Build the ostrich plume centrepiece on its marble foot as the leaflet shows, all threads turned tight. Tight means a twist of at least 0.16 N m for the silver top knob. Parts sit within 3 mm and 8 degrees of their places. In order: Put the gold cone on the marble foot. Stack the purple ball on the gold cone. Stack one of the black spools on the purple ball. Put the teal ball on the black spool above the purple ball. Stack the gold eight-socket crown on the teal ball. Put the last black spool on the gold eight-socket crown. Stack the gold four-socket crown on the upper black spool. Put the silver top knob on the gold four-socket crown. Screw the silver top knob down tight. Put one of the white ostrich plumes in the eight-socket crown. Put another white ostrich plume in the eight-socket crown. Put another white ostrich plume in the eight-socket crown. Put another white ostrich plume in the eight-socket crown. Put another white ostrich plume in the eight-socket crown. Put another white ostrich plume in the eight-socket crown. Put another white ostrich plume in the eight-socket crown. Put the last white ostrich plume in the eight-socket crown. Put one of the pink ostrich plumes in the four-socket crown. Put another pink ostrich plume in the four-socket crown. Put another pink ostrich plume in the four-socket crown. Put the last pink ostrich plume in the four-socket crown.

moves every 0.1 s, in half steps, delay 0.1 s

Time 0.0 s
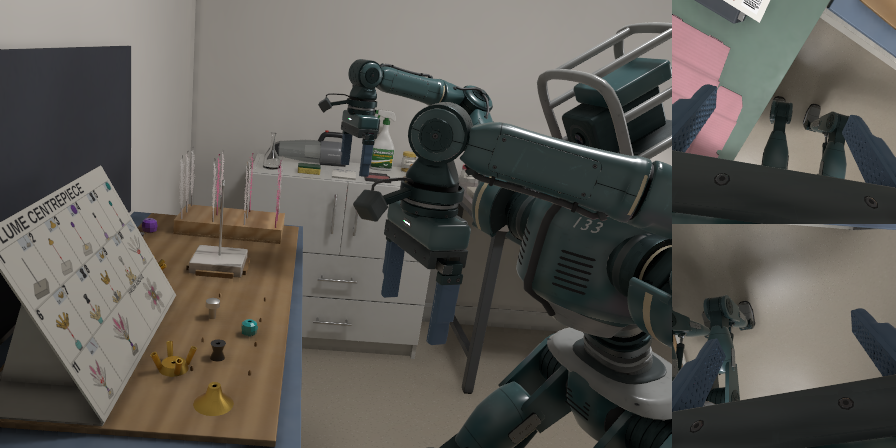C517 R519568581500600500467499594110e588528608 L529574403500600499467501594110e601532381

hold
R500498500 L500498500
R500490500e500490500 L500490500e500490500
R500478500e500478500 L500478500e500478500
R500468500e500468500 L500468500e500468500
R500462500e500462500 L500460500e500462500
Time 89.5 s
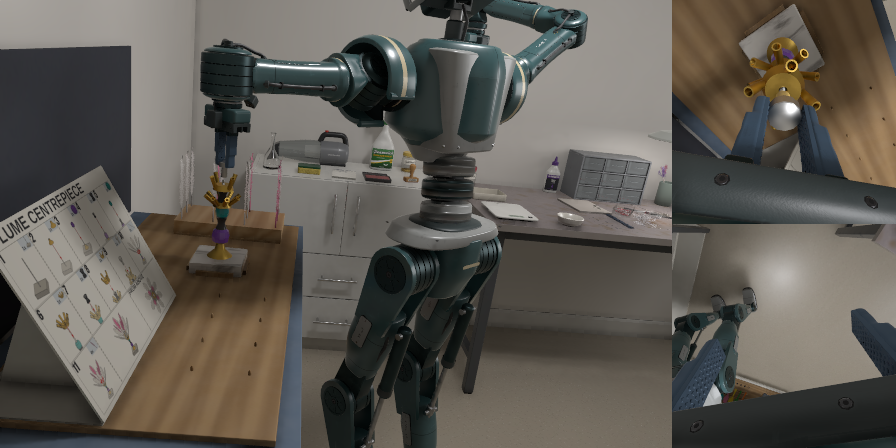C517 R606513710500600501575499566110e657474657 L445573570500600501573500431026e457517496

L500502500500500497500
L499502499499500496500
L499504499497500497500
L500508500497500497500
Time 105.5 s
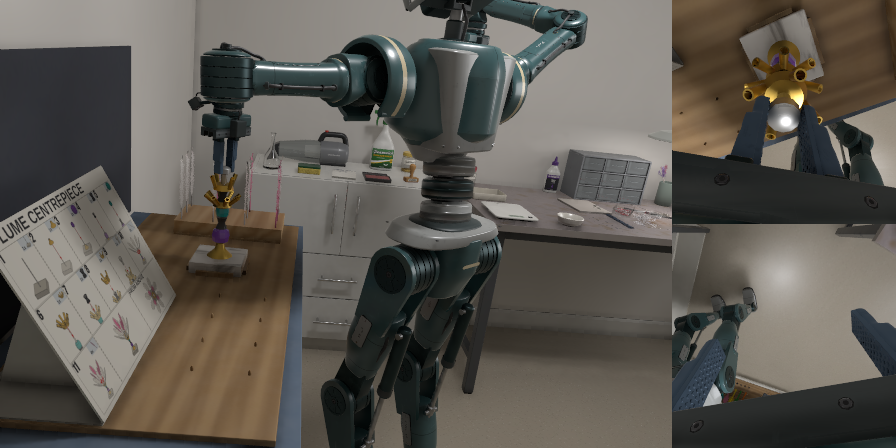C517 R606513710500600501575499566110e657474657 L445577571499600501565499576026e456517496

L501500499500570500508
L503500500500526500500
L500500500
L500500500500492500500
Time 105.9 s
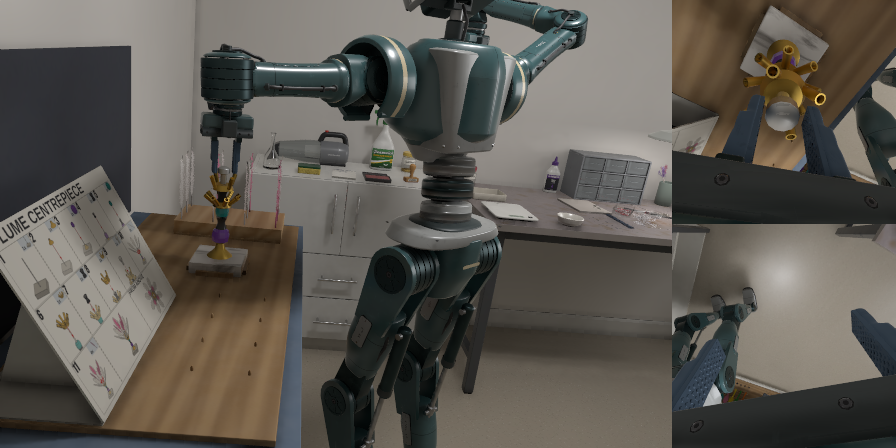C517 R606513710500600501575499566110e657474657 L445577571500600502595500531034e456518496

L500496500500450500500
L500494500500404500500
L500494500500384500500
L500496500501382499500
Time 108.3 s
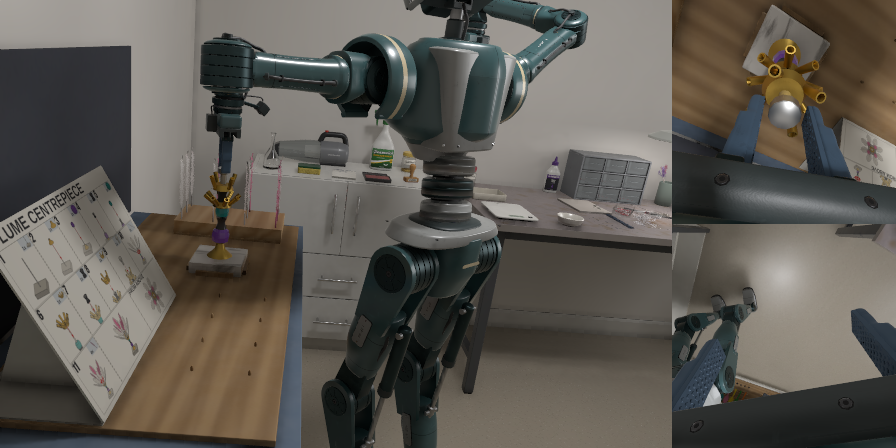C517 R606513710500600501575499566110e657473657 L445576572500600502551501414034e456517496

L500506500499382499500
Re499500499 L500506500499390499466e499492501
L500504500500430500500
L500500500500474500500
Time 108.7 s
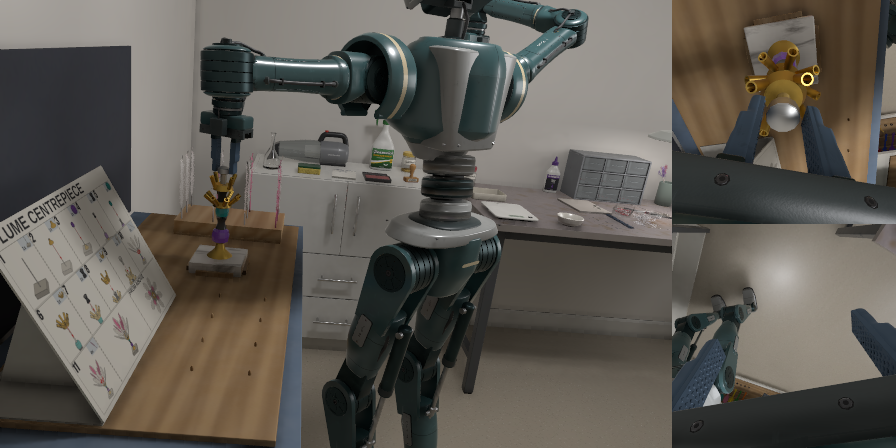C517 R606514710500600501575499566110e657473657 L445577571500600501596500473029e456516497

hold
hold
hold
L501500499500524500500e501520501
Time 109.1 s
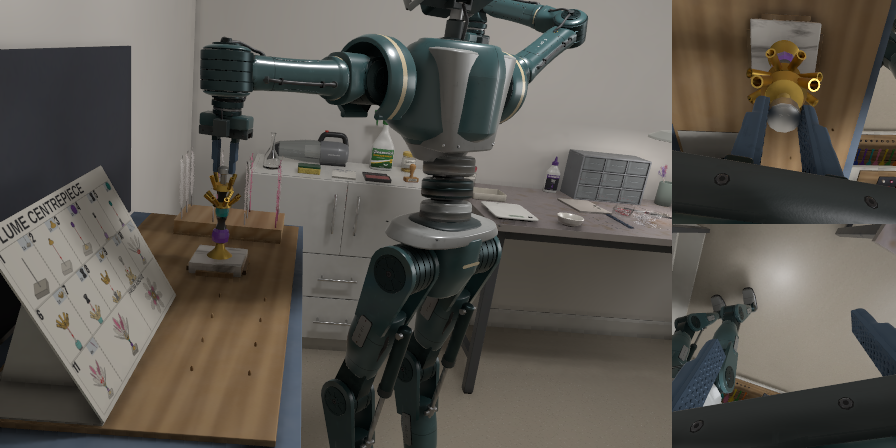C517 R606513710500600501575499566110e657473657 L445577571500600501599500484026e456516497

L503500500500548500500e503528500
L501500501500556500500
L501500501500558500500
L501500501500578500500
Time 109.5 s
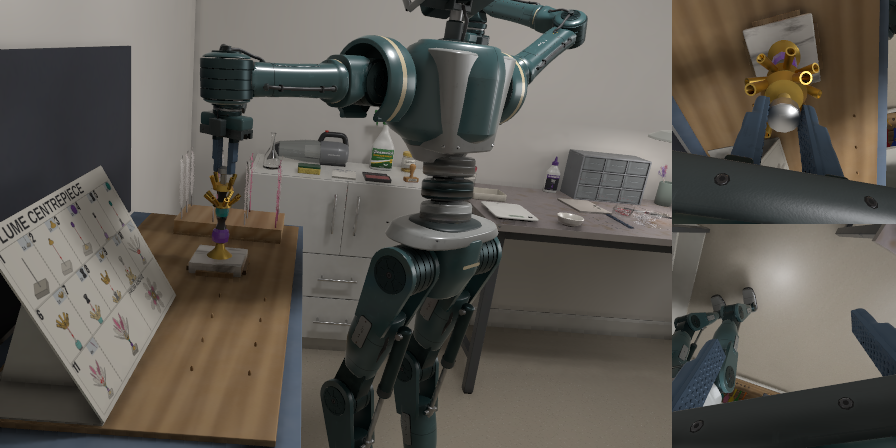C517 R606513710500600501575499566110e657474657 L445577571500600502585501448026e456518496

L501500501500602500500
Re501500501 L501500501500616500500e499502501
L501500501499618501500e497502500
L501500501500618500500
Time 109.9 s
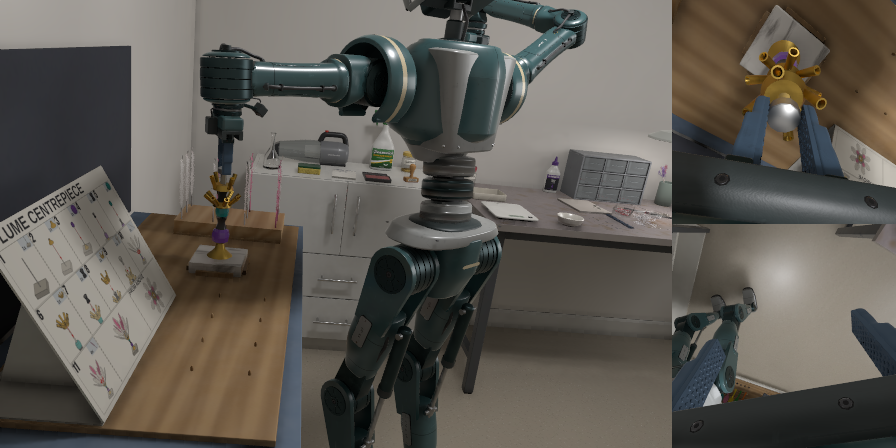C517 R606513710500600501575499566110e657474657 L445577571500600501531501405026e456518496

L503500503500618500500
L504500501500620500500
L504502501500620500500
L503502500500618500500
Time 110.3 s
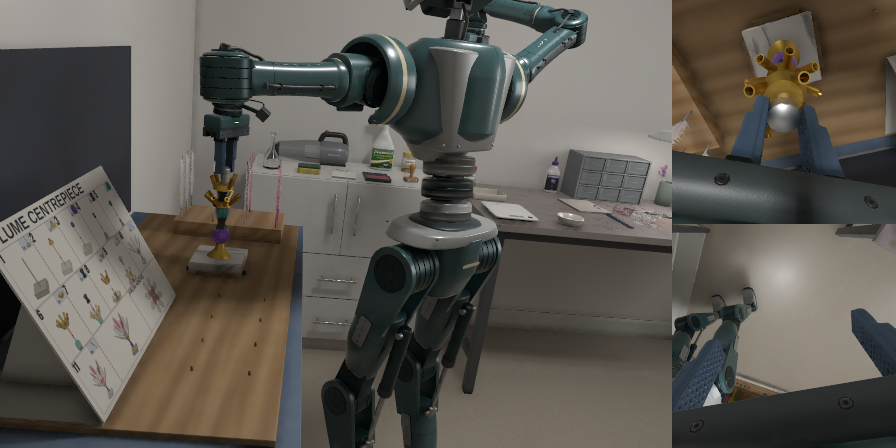C517 R606513710500600501575499566110e657474657 L445577571500600501445501416026e456518497

L503502500500618500500
L503502500500618500500
L503502500500620500500
L501502501500620500500
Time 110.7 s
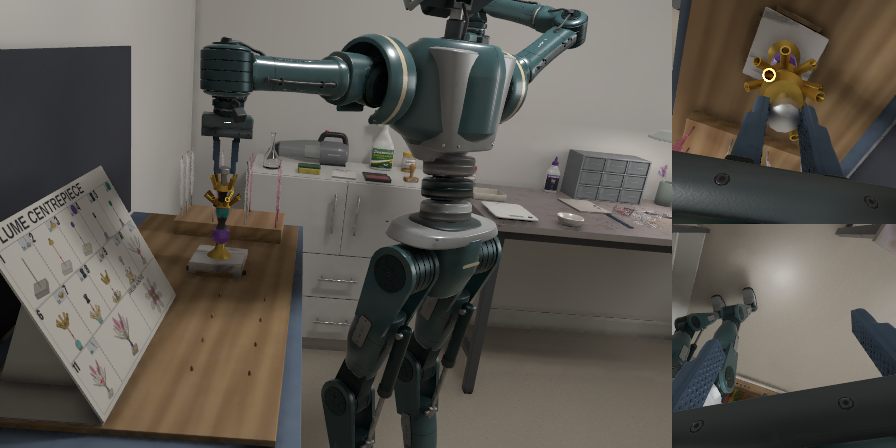C517 R606513710500600501575499566110e657474657 L445577571500600501400500501026e456515496

L501502501500620500500
L501502501500618500500
L503502500500618500500
L503502500500618500500
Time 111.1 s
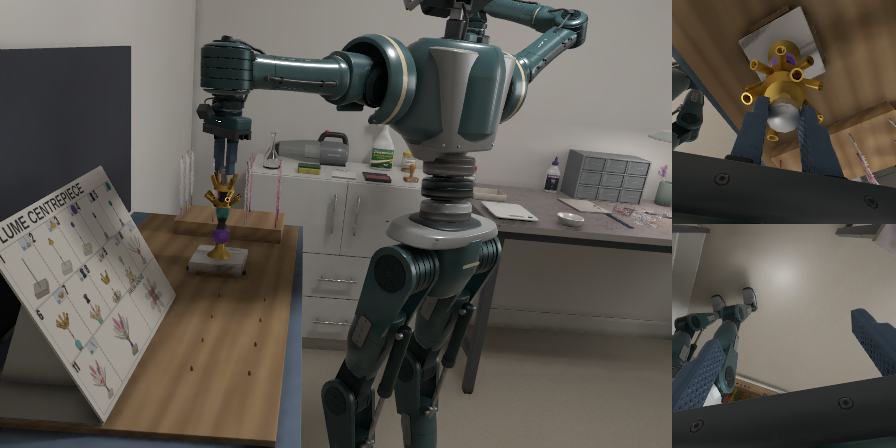C517 R606513710500600501575499566110e657474657 L445577571500600501430499571026e456515496

L500502500500620500500
L500502500500620500500
L500502500500618500500
L500502500500618500500
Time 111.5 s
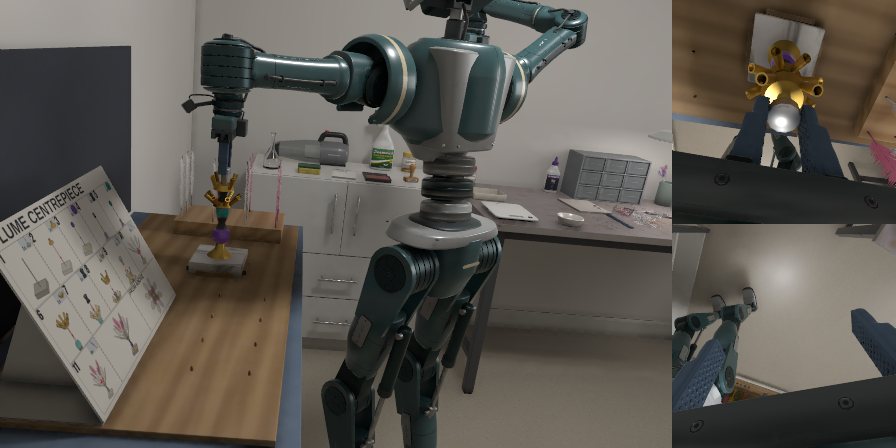C517 R606513710500600501575499566110e657474657 L445577571500600501522499598026e456514496

L500502500499620499500
L503502500499618499500
L501500499500616500510
L501500499500580500508
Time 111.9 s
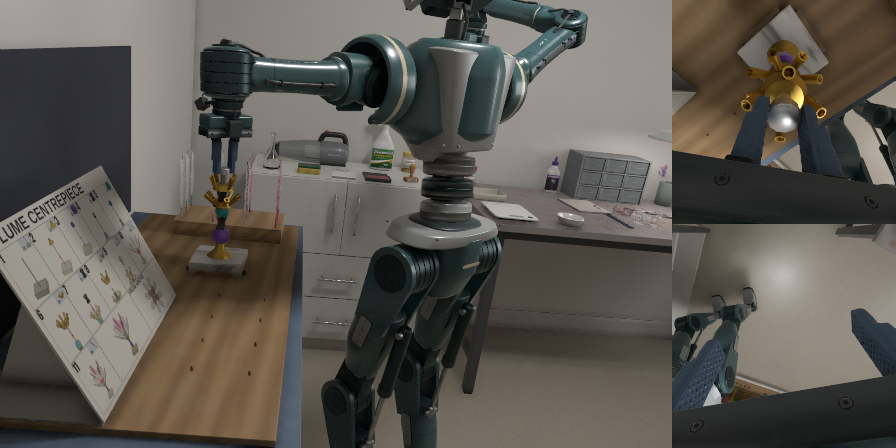C517 R606513710500600501575499566110e657474657 L445577572500600501584499554026e456516496

L500500500500532500500
hold
L500500500500496500500
L500496500500460500500
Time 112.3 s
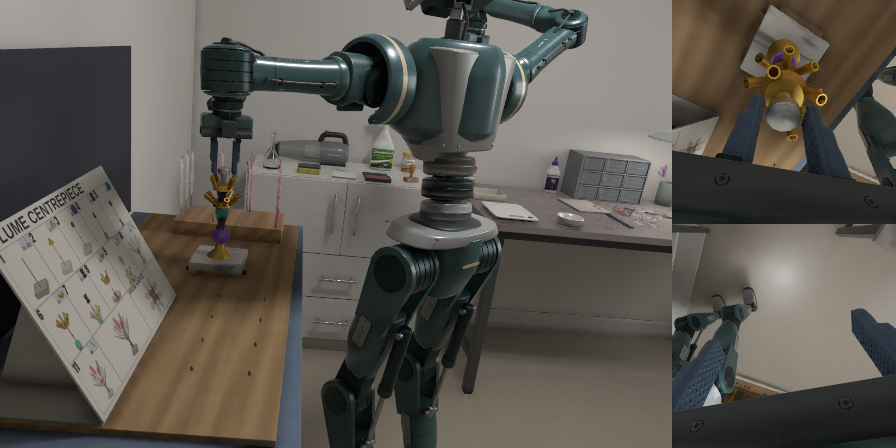C517 R606513710500600501575499566110e657474657 L445577571500600501595499532034e456516496

L500494500500412500500
L500494500500386500500
L500496500500382500500
L500498500500382500500
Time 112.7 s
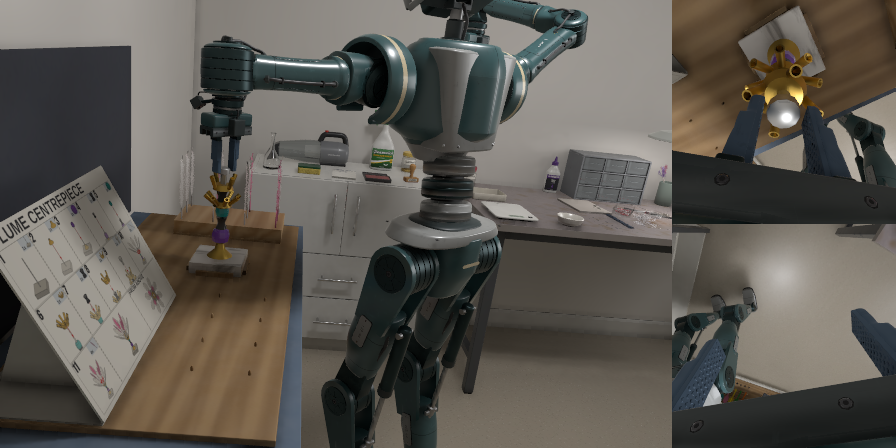C517 R606513710500600501575499566110e657474657 L445576571500600501547499588034e456515496

L500500500500382500500
L500500500500382500500
L500500500501382499500
L500500500501380499500
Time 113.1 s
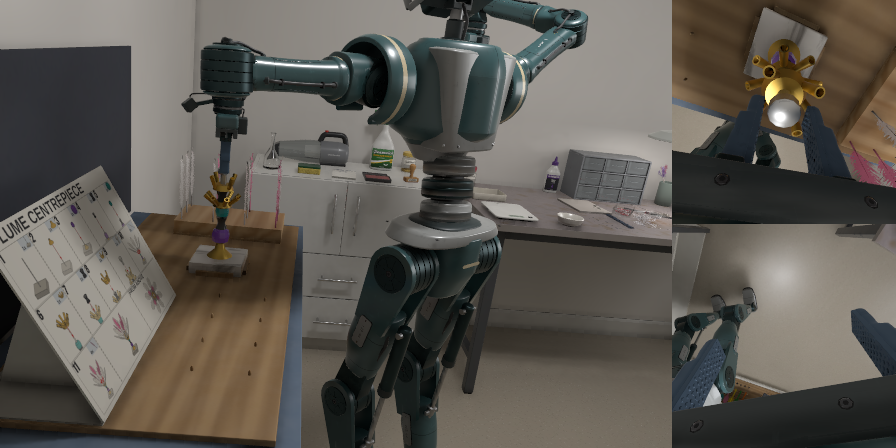C517 R606513710500600501575499566110e657474657 L445576571500600501461499592034e456515496

L500500500500380500500
L501500501500382500500
L500500500500382500500
L500500500500382500500
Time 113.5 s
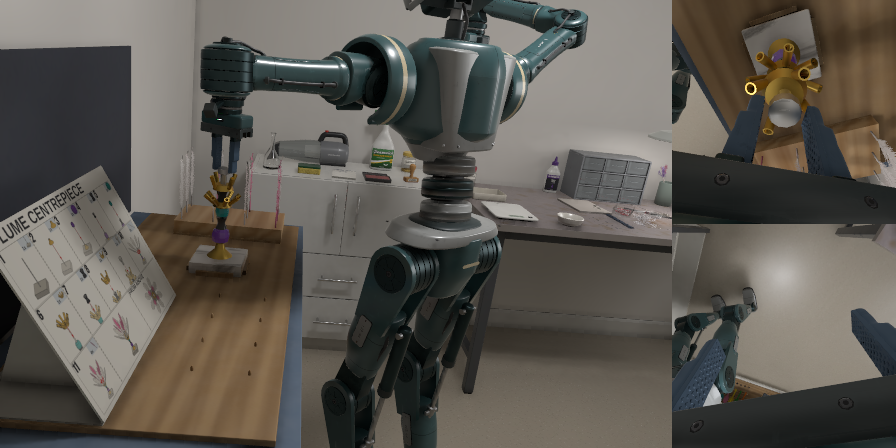C517 R606513710500600501575499566110e657474657 L445576571500600501404500527034e456515496

L500500500500382500500
L500500500501382499500
L500500500501380499500
L500500500500382500500
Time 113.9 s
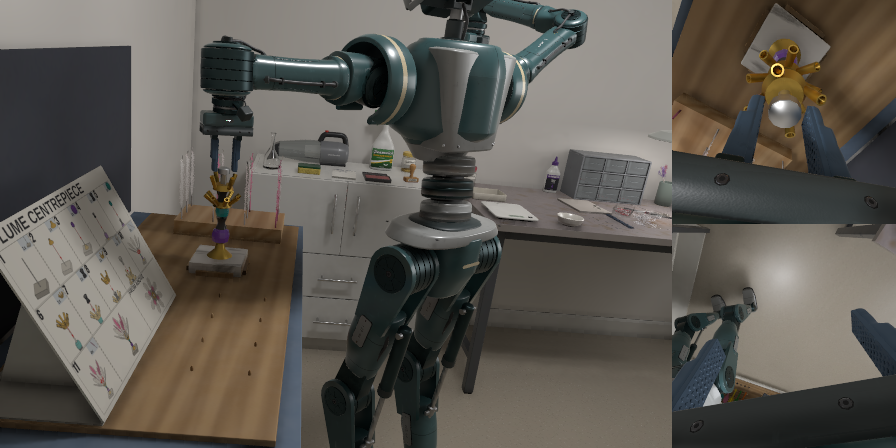C517 R606513710500600501575499566110e657474657 L445576571500600502412501452034e456515496

L500500500500382500500
L500500500500382500500
L500500500500382500500
L499500501500382500500
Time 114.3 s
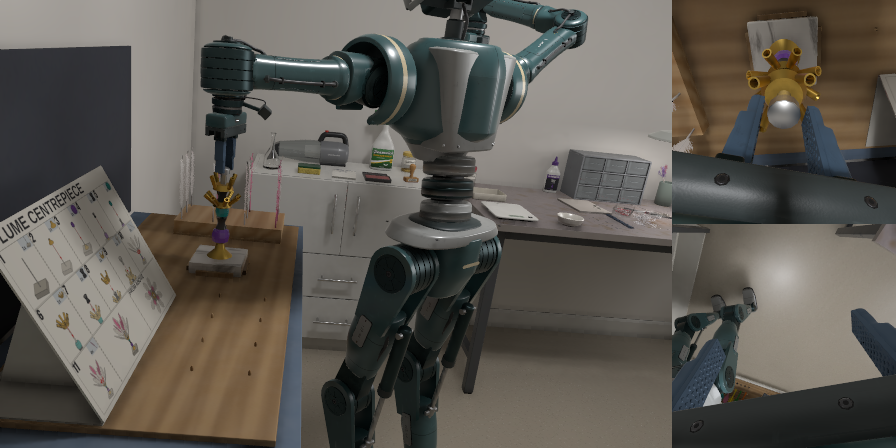C517 R606513710500600501575499566110e657474657 L445576571500600501483501402034e456515496

L500500500500382500500
L500502500500382500500
L500504500501382499500
L500504500501382499500
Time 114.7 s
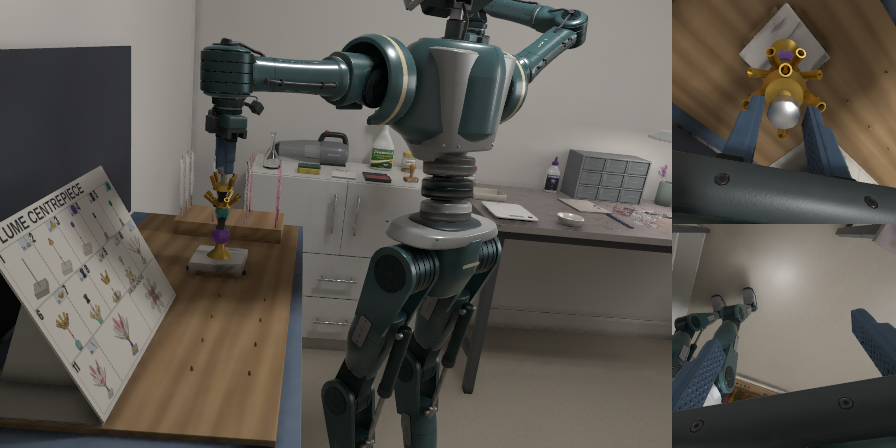C517 R606513710500600501575499566110e657474657 L445576572500600502573501432034e456515496

L500506500499384499466
L500506500499420499500
L500502500500468500500
hold
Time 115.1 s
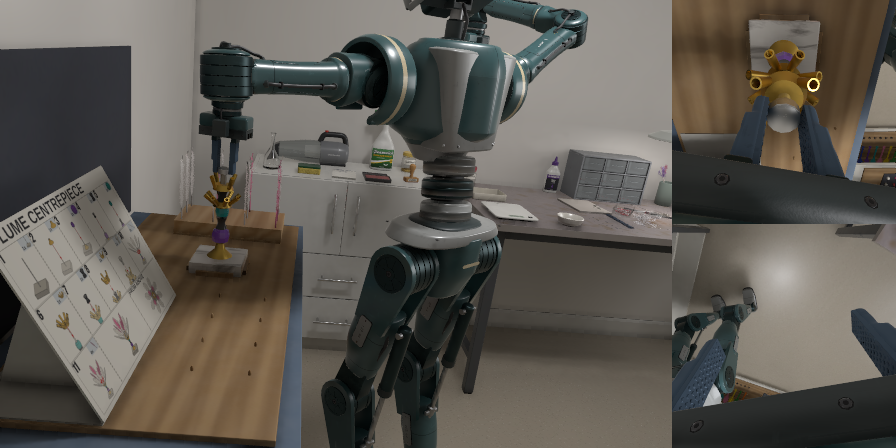C517 R606513710500600501575499566110e657474657 L445577572500600501599500484026e456517497

hold
hold
L500500500500550500500
L500500500500600500500
L501500501500618500500
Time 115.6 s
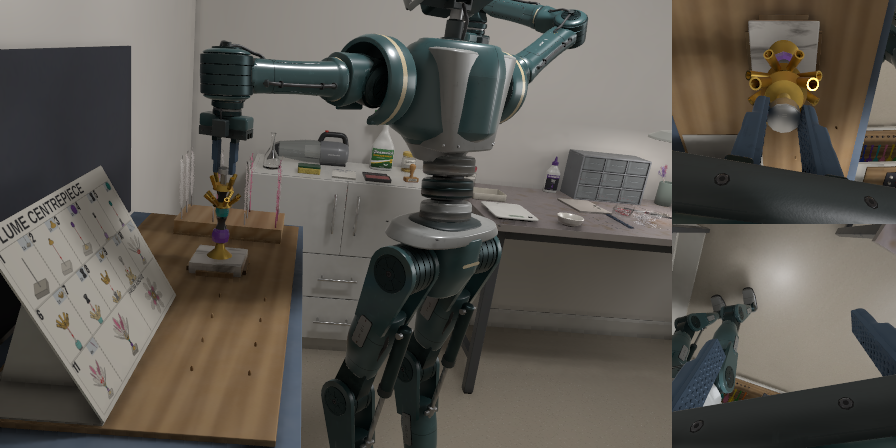C517 R606513710500600501575499566110e657474657 L445577572500600501591500459026e456517497

L501500501500618500500
L501500501500618500500
L501500501501618501500
L500500503501620501500
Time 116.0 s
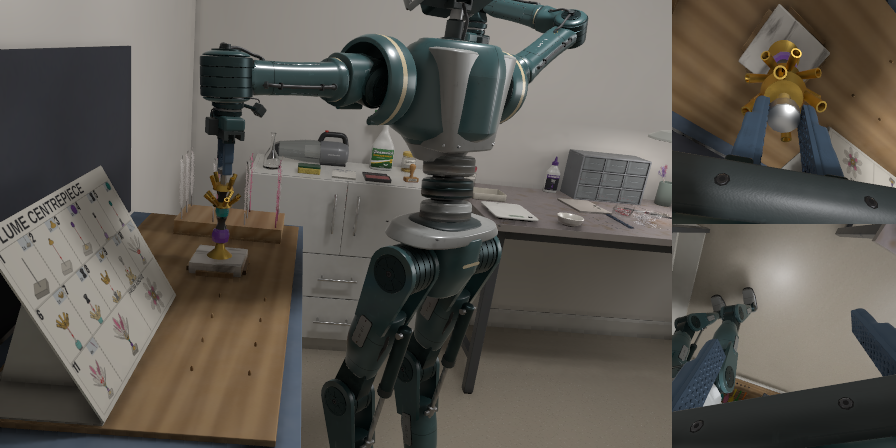C517 R606513710500600501575499566110e657474657 L445577571500600501526501403026e456517497

L501500504500620500500
L503500503500620500500
L503502503501618501500
L503502503500618500500
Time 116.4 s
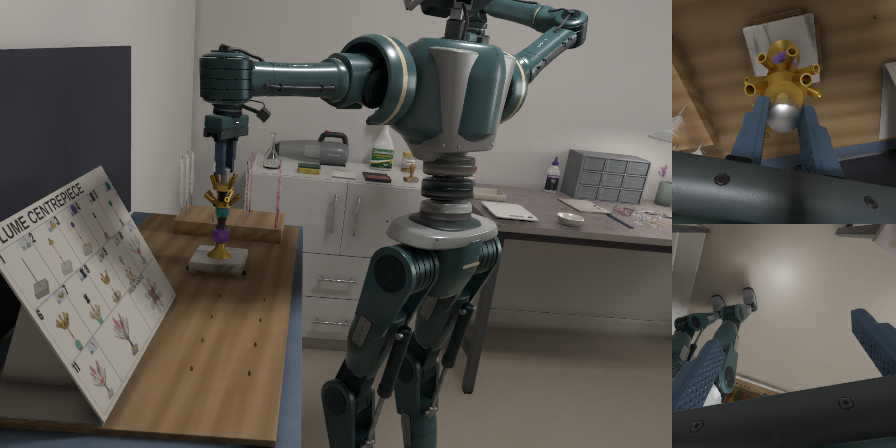C517 R606513710500600501575499566110e657474657 L445577571500600501441501419026e456517497

L504502501500620500500
L504502501501620499500
L504502501501620499500
L504502501500620500500
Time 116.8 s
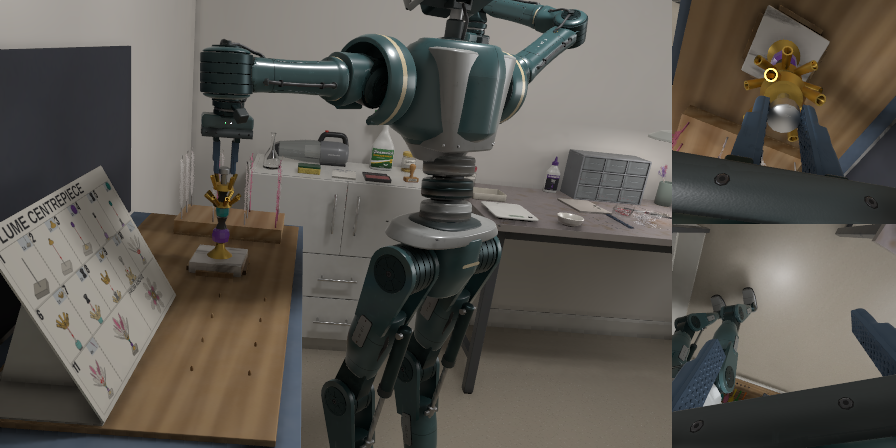C517 R606513710500600501575499566110e657474657 L445577571500600501400500495026e456516496

L504502501500614500500
L503502503500586500500
L503502503500556497500
L503502503500542497500
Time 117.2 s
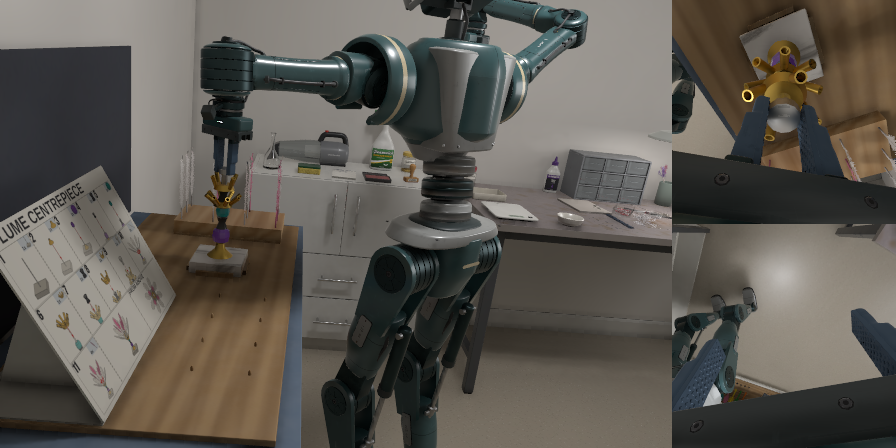C517 R606513710500600501575499566110e657474657 L445577571499600501419499559026e456515496

L504502501501540499500
L504502501501540499500
L504502501500540500500
L504502501500546500500
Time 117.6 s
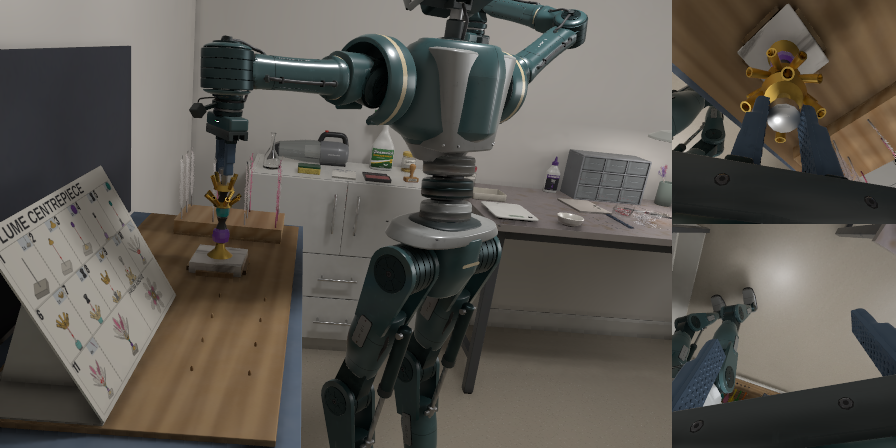C517 R606513710500600501575499566110e657474657 L445577571499600501445499583026e456515496

L503502500500552497500
L503502500500554497500
L503502500500556500500
L503502500500556500500
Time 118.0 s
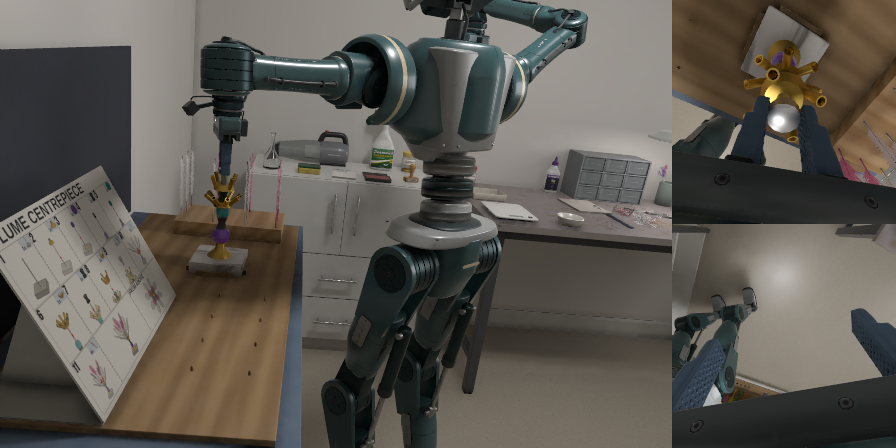C517 R606513710500600501575499566110e657474657 L445577571500600501480499598026e456515496

L503502500500554500500
L503502500500556497500
L503502500500556497500
L504502499500556500500
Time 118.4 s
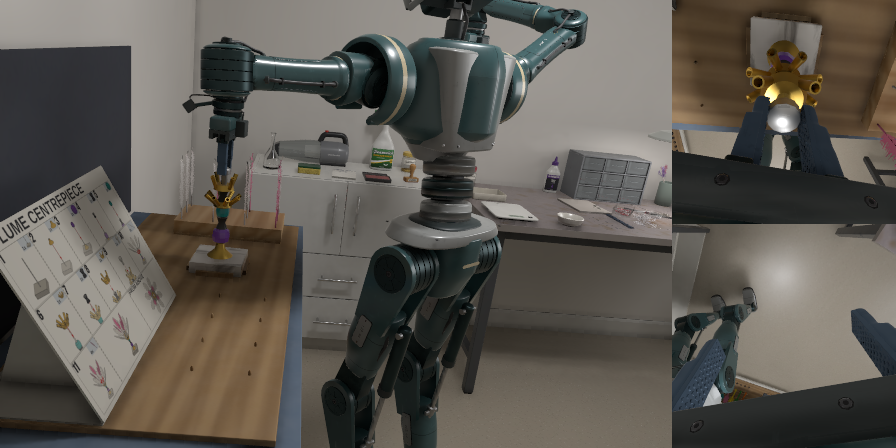C517 R606513710500600501575499566110e657474657 L445577571500600501522499597026e456516496

L504500499500552500500
L504500499499540499500
L500500500500500500500
hold
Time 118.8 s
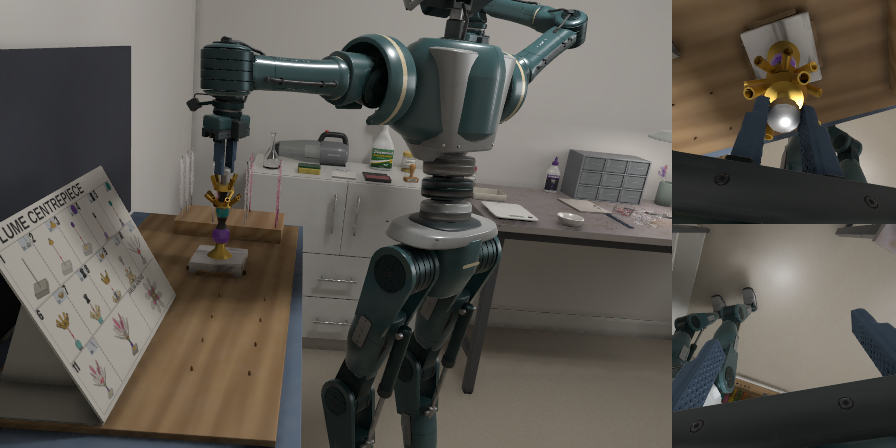C517 R606513710500600501575499566110e657474657 L445577572499600501551499586026e456516496

hold
hold
hold
L503500500500500500500
L503500500500514500500
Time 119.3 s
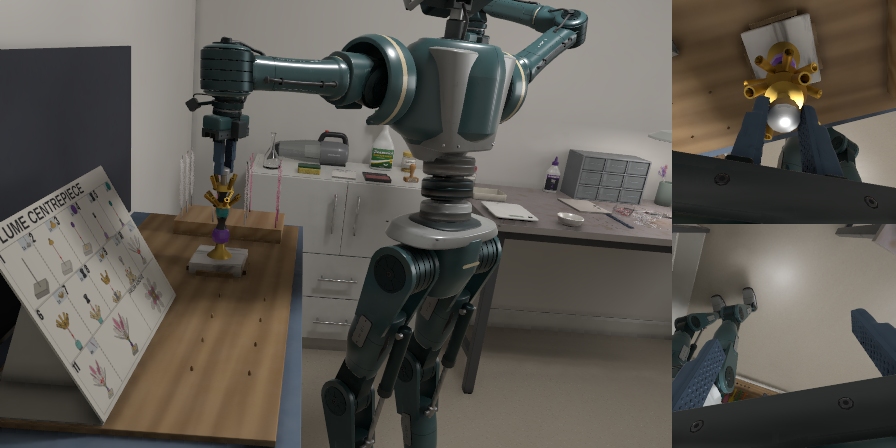C517 R606513710500600501575499566110e657474657 L445577572499600502546499589026e456515496

L503500500500530500500
L503500500500538500500
L503500500500542500500
L503500500500542500500
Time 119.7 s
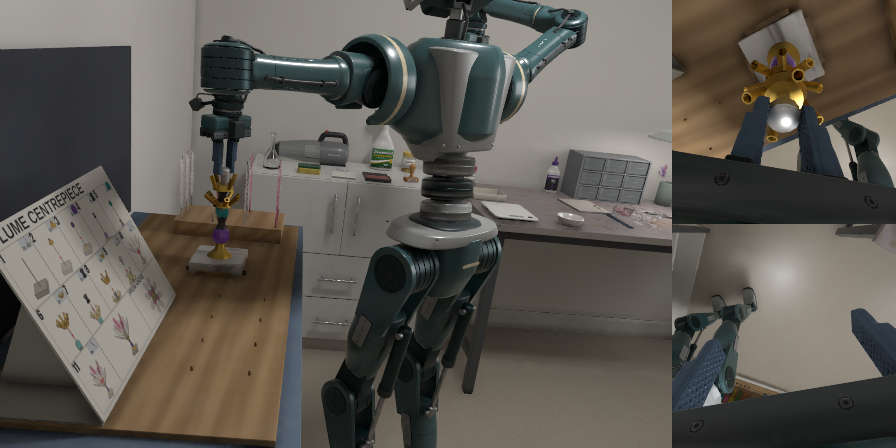C517 R606513710500600501575499566110e657474657 L445577572499600502567499574026e457515496

L503500500500538500500
L503500500500524500500
hold
hold
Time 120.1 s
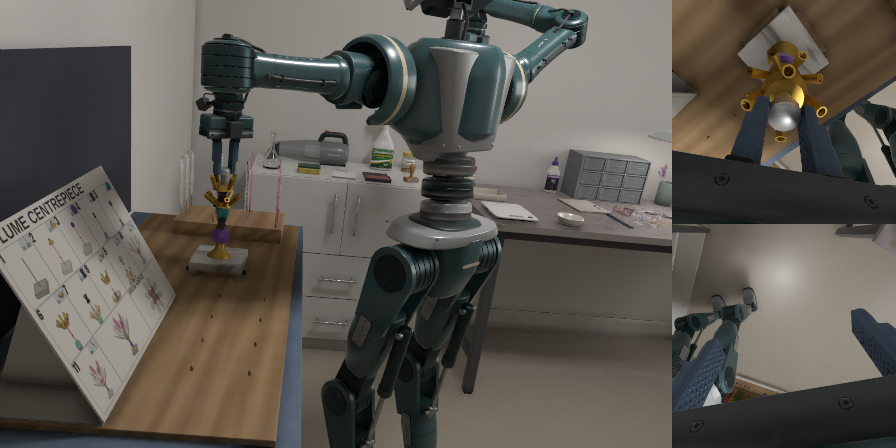C517 R606513710500600501575499566110e657474657 L445577571499600502579499561026e457514496

L501498501500502500515
hold
hold
hold
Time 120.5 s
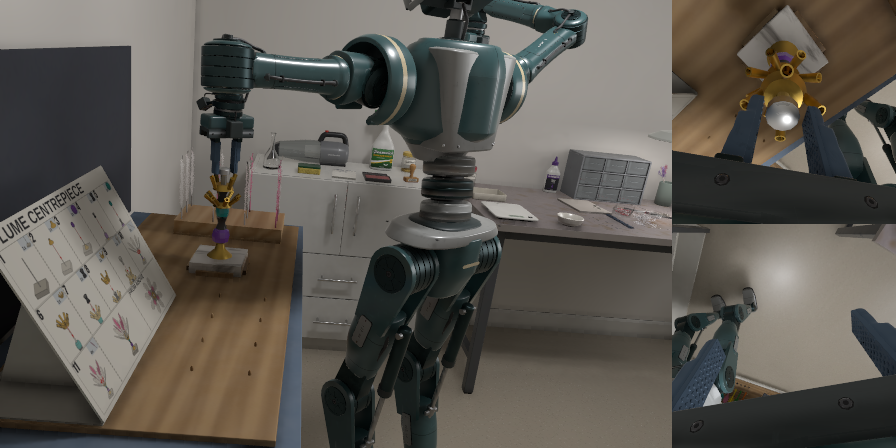C517 R606513710500600501575499566110e657474657 L446577572499600502579499561041e457514496

hold
hold
L500486500
L503468500500496500500
L503450500501484499500
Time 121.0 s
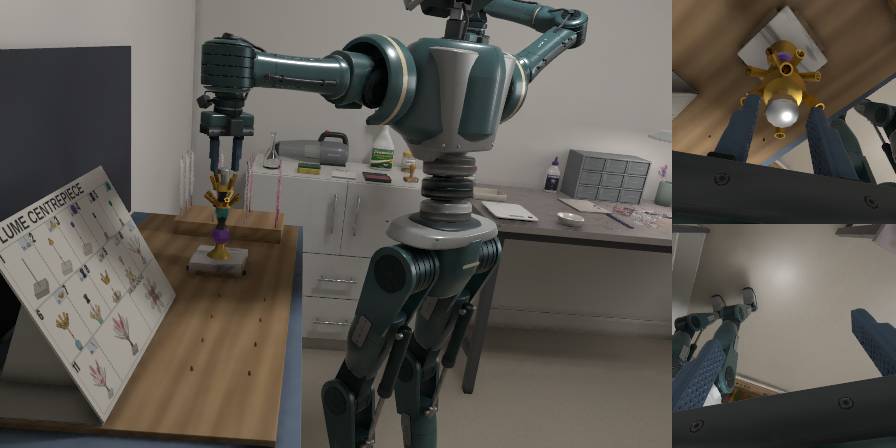C517 R606513710500600501575499566110e657474657 L445575572499600502579499561041e457514496

L500440503503470494491
L494442506506452492500
L493452510507440487500
L491458511507434484500
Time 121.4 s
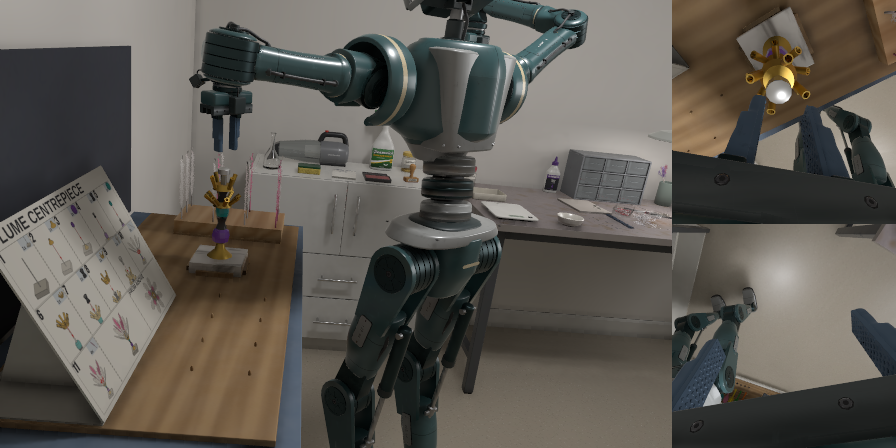C517 R606513710500600501575499566110e657474657 L445562573504600506554492584032e457510495

L490462513507432484500
L489466514504432484500
L489470514503434483500e486556514
L487476515503434483500
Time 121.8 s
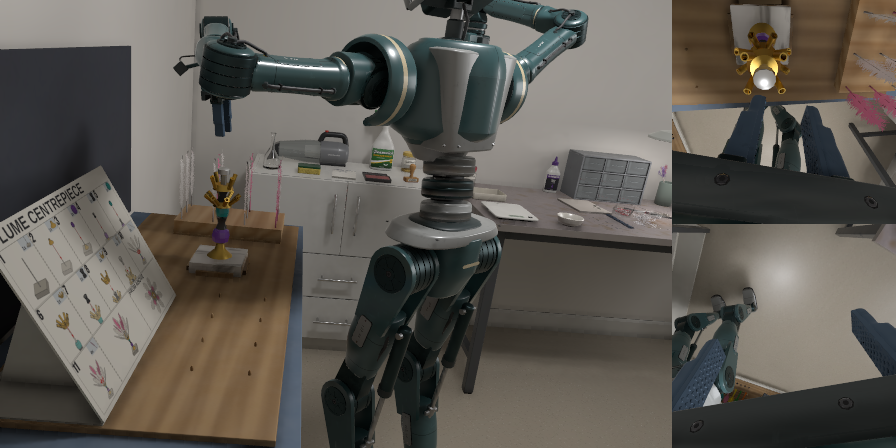C517 R606513710500600501575499566110e657474657 L443555575511598514511485598032e456515496

L489476517502434482500
L491480517500434480500
L490482518499434479500
L489486520499434479500
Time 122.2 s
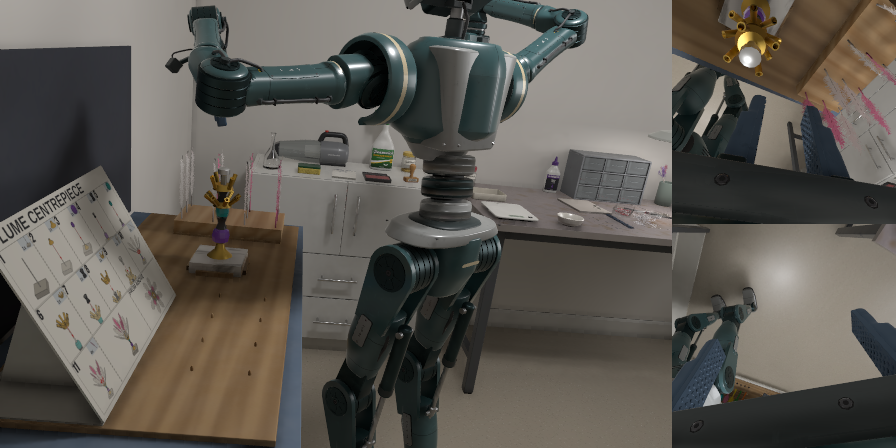C517 R606513710500600501575499566110e657473657 L440549579517596521461487591032e454523500

L489488520497434480500
L489490520496436479500
L489492520496436476500
L489494520494436475500
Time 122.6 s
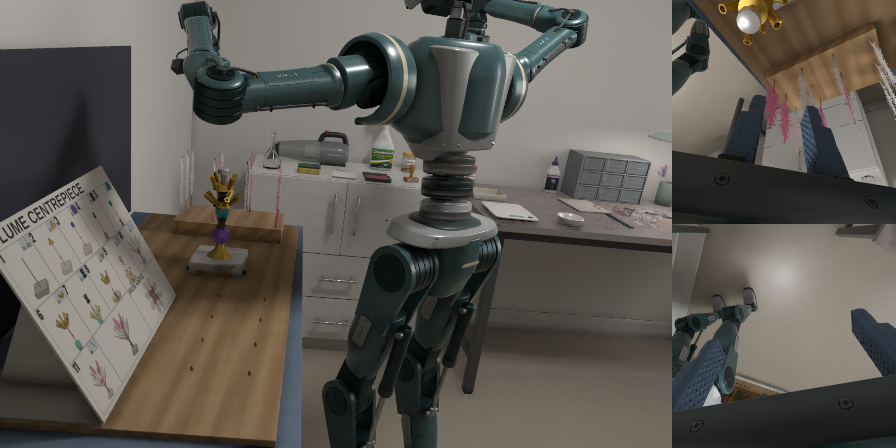C517 R606513710500600501575499566110e657473657 L438547584521593529418501557032e452527505

L490496521493436476500
L490498521493436476500
L490500521492436475500
L487504521490436473500
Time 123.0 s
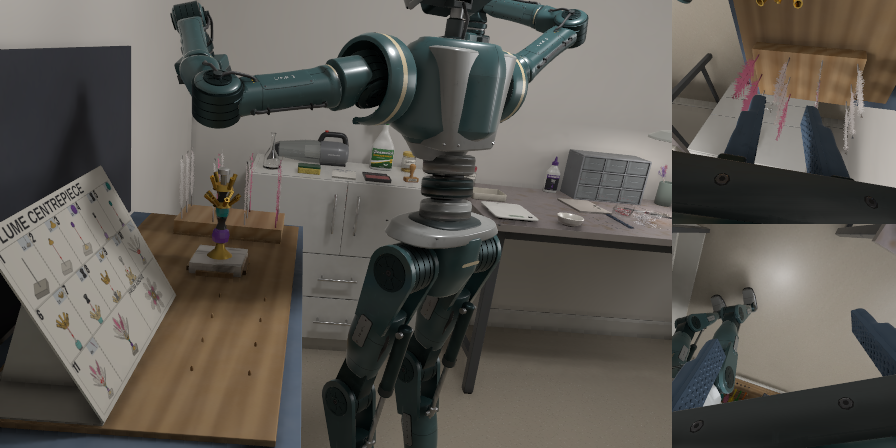C517 R606513710500600501575499566110e657473657 L435546588524591534403521512032e450529508

L486506523490436473500
L489508523489436474500
L489508523489438474500
L489510523489438474500
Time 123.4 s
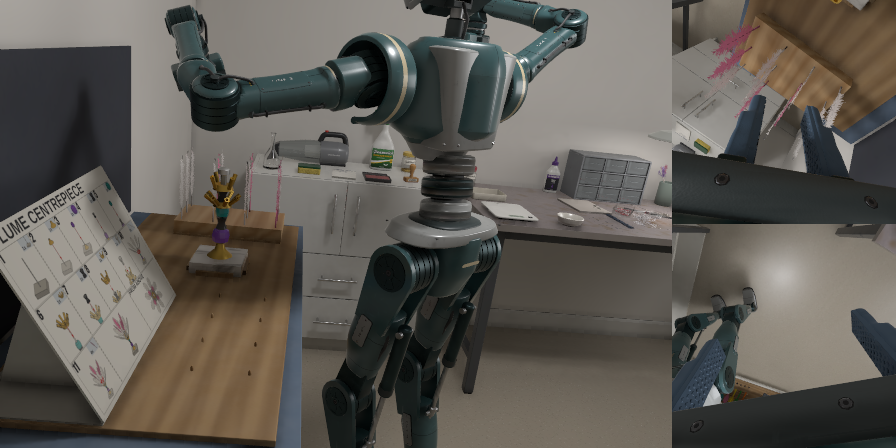C517 R606513710500600501575499566110e657473657 L433548593525589539415539465032e449531511

L487512524489438474500
L486514523487436473500
L486514523489438472500
L486516523489438472500
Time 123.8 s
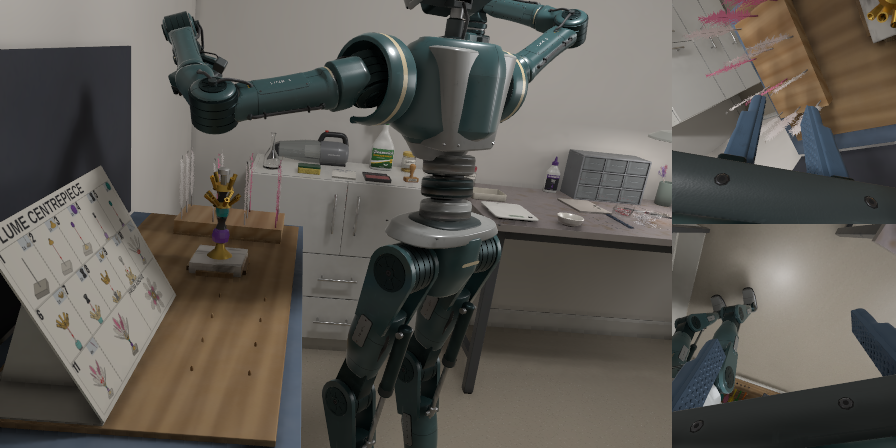C517 R606513710500600501575499566110e657473657 L430551598524587542450549428032e448533514

L484518524487438473500
L484520524487438476500
L484522524489436474500
L483522523489436474500
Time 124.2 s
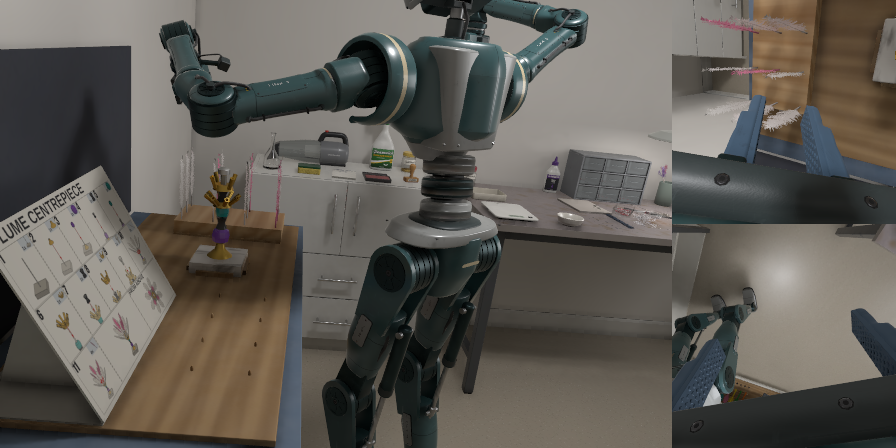C517 R606513710500600501575499566110e657473657 L427554603522587545493547412032e448534516

L481524524489438474500
L480524525490438473500
L479526524492436475500
L479528524490436476500
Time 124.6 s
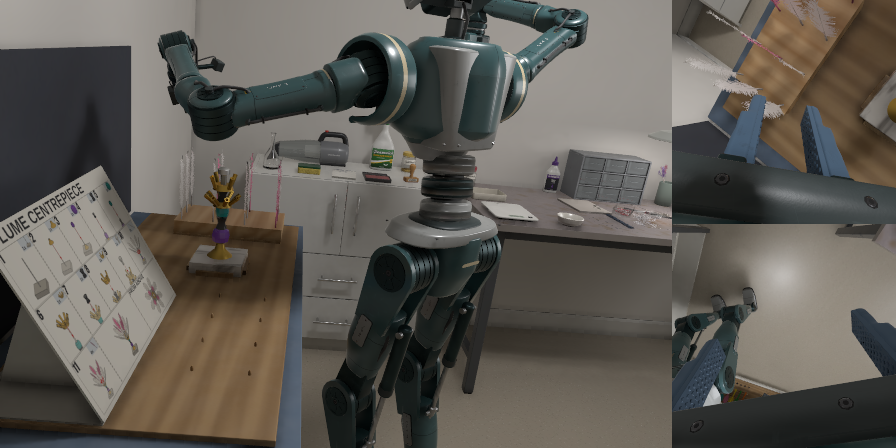C517 R606513710500600501575499566110e657473657 L422560609517586548549535420032e447537520

L477528523492436475500
L476528524493436476500
L476530524494436477500
L473530524497434477500e501524518
